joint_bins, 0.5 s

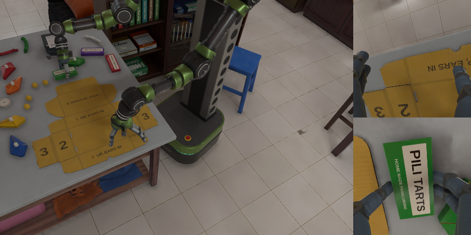R joints 29 33 52 41 -88 74, 632 -442 776, 11 -3 -99, -31 -95 0, 56, tips 0 -35 145, 12 37 147, -12 38 146. L joints -6 33 63 10 -65 142, 712 172 834, -2 23 -97, 78 -60 -16, 126, tips 0 75 145, 12 -74 147, -12 -74 147. Torso joints 618. Base. Camera 1152 743 1886, -51 -38 -77, -68 73 9

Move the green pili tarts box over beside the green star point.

128 129 125 128 130 126 83 128 128 128 128 128 128 128 128 128 128 128 127 128 128 128 255 128 128 128 128 128 128 128 128 128 128 128 128 128
